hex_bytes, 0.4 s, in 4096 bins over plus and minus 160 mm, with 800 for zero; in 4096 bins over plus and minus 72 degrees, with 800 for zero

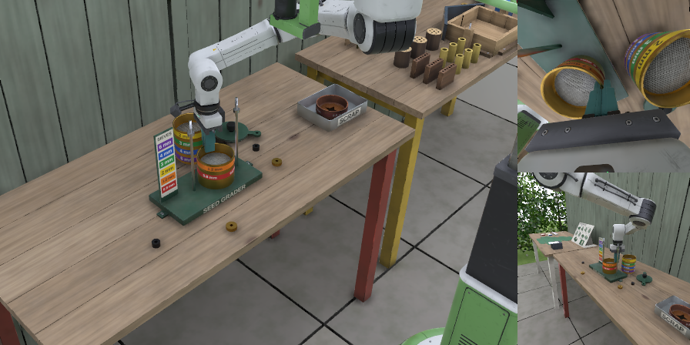R -126 1100 1529, 0 100 0, -43 0 90, 4. Base. Camera 1201, 1 62 79, 100 -1 0

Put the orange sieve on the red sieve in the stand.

800800800800800800C88800800800
